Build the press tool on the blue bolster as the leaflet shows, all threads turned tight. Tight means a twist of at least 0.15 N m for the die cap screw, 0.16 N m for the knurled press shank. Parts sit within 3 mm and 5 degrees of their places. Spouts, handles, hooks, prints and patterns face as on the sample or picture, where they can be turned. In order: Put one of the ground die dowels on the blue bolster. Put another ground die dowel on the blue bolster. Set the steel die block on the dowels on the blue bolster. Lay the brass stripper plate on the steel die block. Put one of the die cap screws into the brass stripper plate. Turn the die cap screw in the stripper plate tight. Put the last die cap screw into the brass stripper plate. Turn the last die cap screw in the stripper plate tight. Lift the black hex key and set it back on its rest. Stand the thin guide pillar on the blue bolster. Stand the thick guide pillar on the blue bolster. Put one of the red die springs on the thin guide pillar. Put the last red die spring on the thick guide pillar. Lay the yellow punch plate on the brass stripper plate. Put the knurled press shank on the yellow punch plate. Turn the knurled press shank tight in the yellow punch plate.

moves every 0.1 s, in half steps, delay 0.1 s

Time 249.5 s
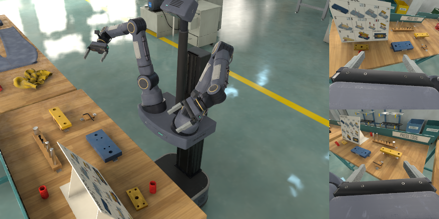C535 R390699663470543415406500533110e462645666 L513700507418553481469486594110e578651593

hold
B500500498
B500501492
B500502484
R502498500 B500502476
B500502470
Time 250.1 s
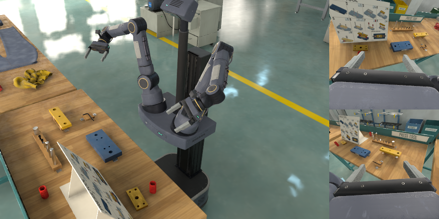C535 R391699666468543416406500535110e463645667 L511700507417553483471487595110e578651591

B501503462
B501505454
L501500498 B501505448
B500505441
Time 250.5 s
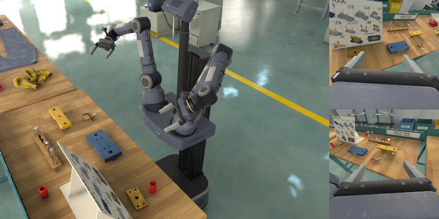C535 R398699679460543419411500545110e470645672 L500700508416553491482487597110e575651585

B500506436
R500500500 B501507429
B501507425
B501507422
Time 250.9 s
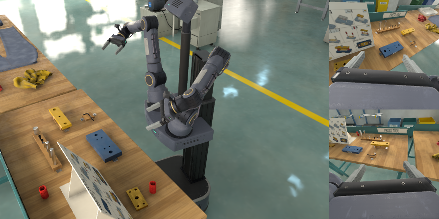C535 R413699699445543428420500560110e482645679 L482700512416553507500487599110e570651573

B501507419
B502508417
B501508415
B501508412
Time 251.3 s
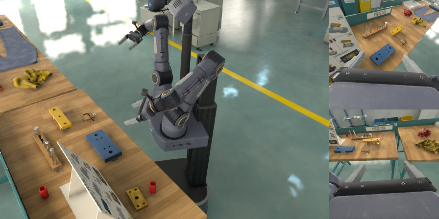C535 R433699717432543441434500575110e499645684 L463700520419553524520486597110e560651561

B501507414
B502508413
B501508417
B501508417
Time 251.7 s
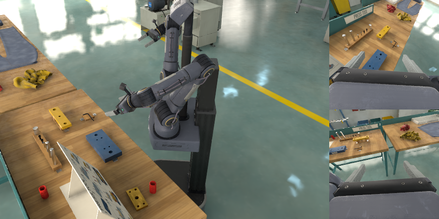C535 R463699734419543460455500589110e518645685 L442700536428553544544486589110e546651551

B501507418
B501507422
B501507427
B501506433
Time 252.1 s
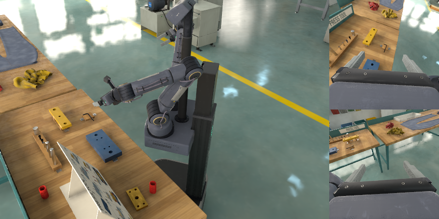C535 R497699742411543483481500598110e536645681 L425700557442553561566486574110e531651544

B501505438
B501505444
B500505450
B500504457
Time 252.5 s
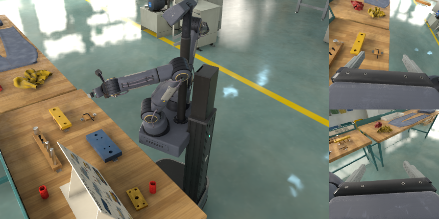C535 R522699743410543499499500600110e549645676 L417700574454553571578487561110e519651542

B500503464
B501503471
B500502479
B500501488
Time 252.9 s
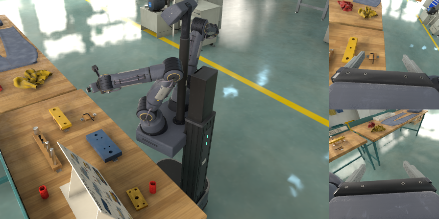C535 R537699741410543509510500599110e556645671 L413700585462553576584487552110e512651541

hold
hold
hold
hold
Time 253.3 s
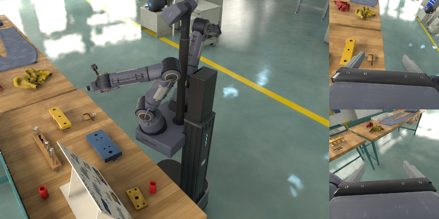C535 R539699740410543511512500599110e557645670 L413700587464553576586487550110e510651542

L481512490495500497460
L460526481488498493460
L438542472481498490460
L424550465476498487500
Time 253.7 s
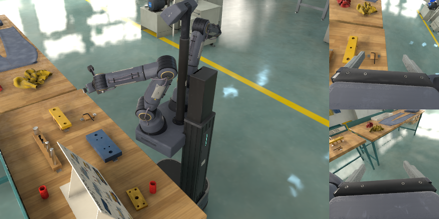C535 R539699740410543511512500599110e557645670 L407703584465559573585487551103e505649542

L416556459474496486460
L415558455472496486460
L416558451472496486460
L419556448472496486473
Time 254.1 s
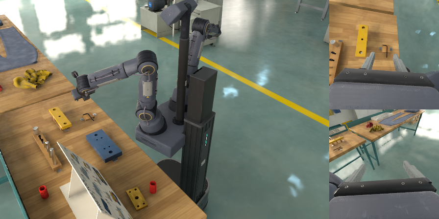C535 R539699740410543511512500599110e557645670 L390715576471575560583488555045e483644544

L424558440471496484500
L429558435471496484500
L433558430471496484500
L438558425472496486500
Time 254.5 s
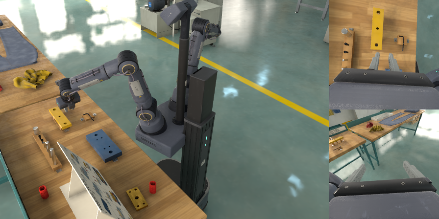C535 R539699740410543511512500599110e557645670 L374727563479588542580491559025e461646546

L444554421472496486500
L449554418472496486500
L452554413472496486500
L456552412472496486500
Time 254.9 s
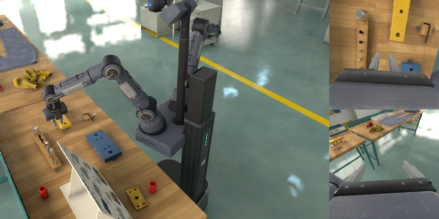C535 R539699740410543511512500599110e557645670 L362739547489597523578494563025e442652548

L461548417474496488500
L467542426477498489500
L476530444484498492500
L484522459488498495500
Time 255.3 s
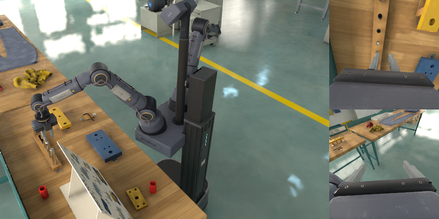C535 R539699740410543511512500599110e557645670 L354749530497600506576498565025e427662549

L489514474491498496500
L494506483
L498502490
hold
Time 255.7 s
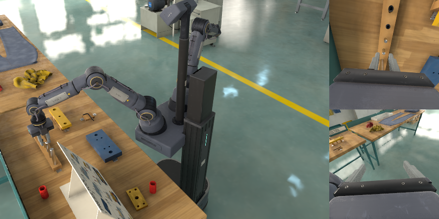C535 R539699740411543511512500599110e557645670 L351752525500600500575500566025e421667550

hold
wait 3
L502496501
hold
hold
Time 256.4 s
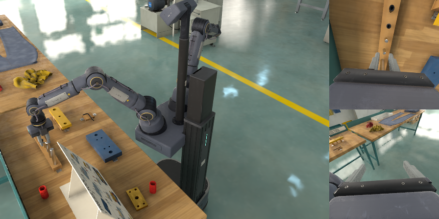C535 R539699740411543511512500599110e557645670 L351752525500600500575500566025e421668549

hold
L503520497
L503540497
L503546497
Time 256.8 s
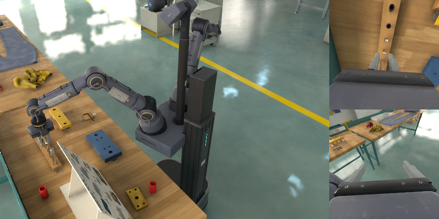C535 R539699740410543511512500599110e557645670 L352753525500600500575500566025e421668549

L502540500
L502530500
L502518500
L502508500
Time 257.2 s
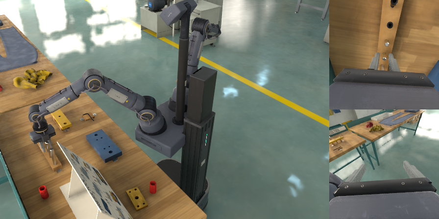C535 R539699740411543511512500599110e557645670 L352763525500600500575500566025e419671549

hold
L502504501500500500500
L502504501500500500474
hold
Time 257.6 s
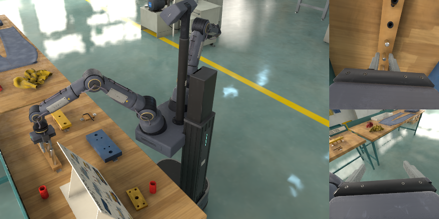C535 R539699740410543511512500599110e557645670 L352763525500600499575500566025e418671549

hold
hold
hold
hold
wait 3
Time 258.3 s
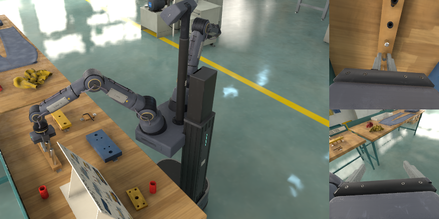C535 R539699740410543511512500599110e557645670 L352763525500600499575500566009e418671549

hold
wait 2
L502478500
L506454501502504500500
L525432500500510500500
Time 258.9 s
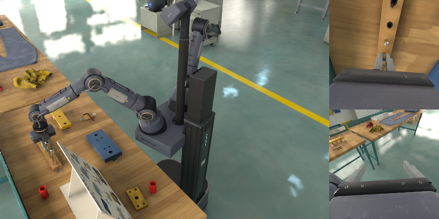C535 R539699740411543511512500599110e557645670 L352760525500600500576500565008e419670549

L550432502500516500500
L580452505500518500500
L603474508500520500500
L617488506500520500500
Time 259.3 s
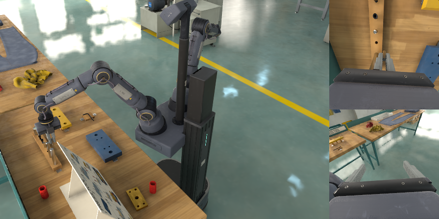C535 R539699740411543511512500599110e557645670 L364749526500600500583500556008e429660549

L617490506500520500500
L617490506500518498500
L615490507500518498500
L617490508500520498500
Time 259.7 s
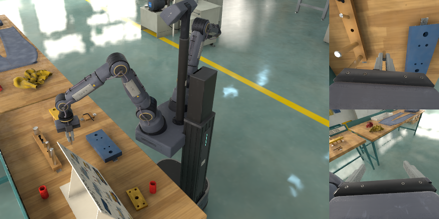C535 R539699740411543511512500599110e557645670 L388747527499600499590501544008e450649547

L613490507500518498500
L613490507500518498500
L613492505502520500500
L600504504502520500500
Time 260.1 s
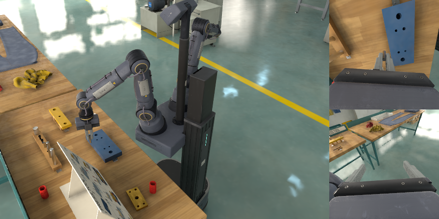C535 R539699740411543511512500599110e557645670 L412745529499600499595501531008e473644545

L579518503500516498500e563500511
L546532503500512498500e519498510
L516536500500508498500
L501530498
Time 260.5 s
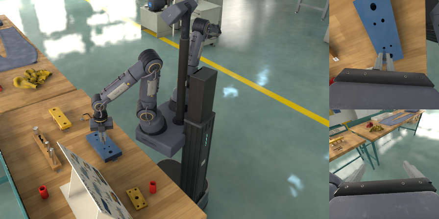C535 R539699740410543511512500599110e557645670 L426750530499600499598501520008e487644547

L500520498500502500500
L500510500
hold
hold
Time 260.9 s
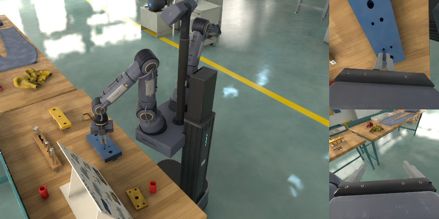C535 R539699740410543511512500599110e557645670 L426753529500600499598500519008e483644546

hold
hold
hold
L498500499
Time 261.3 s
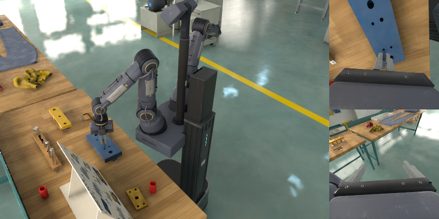C535 R539699740410543511512500599110e557645670 L426753529500600499598500519008e483644546

hold
hold
hold
L500510500
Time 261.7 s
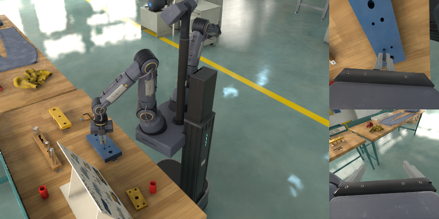C535 R539699740410543511512500599110e557645670 L426753529500600499598500519008e482644546

L500518500
L500520500
L500518498
L500518498
